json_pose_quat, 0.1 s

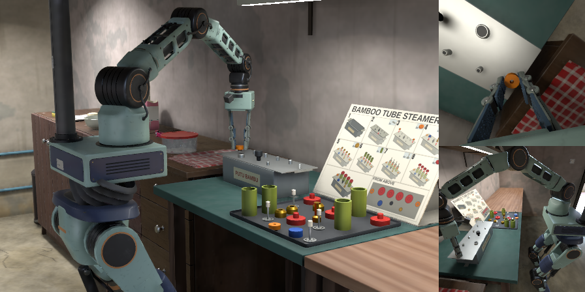R 601 306 900, 0 0 -100, -69 72 0, 30. Base. Camera -650 -1540 1283, 53 83 -17, 84 -54 -1
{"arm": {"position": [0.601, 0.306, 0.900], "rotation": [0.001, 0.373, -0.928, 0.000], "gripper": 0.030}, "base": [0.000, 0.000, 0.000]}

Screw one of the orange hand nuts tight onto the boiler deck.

{"arm": {"position": [0.601, 0.305, 0.901], "rotation": [0.003, 0.498, -0.867, -0.003], "gripper": 0.040}}
